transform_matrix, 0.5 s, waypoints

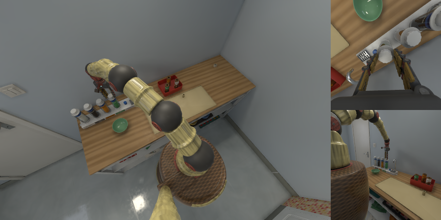R 765 280 225, 1 1 -100, 52 85 1, 52. Base. Camera 39 165 1054, 41 -23 -88, -48 -88 1
matrix: -0.854 0.520 0.008 0.765 0.520 0.854 0.008 0.280 -0.002 0.011 -1.000 0.225; gripper: 0.052
base: 0.000 0.000 0.000

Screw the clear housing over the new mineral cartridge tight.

matrix: -0.848 -0.530 0.002 0.765 -0.530 0.848 0.006 0.281 -0.005 0.004 -1.000 0.225
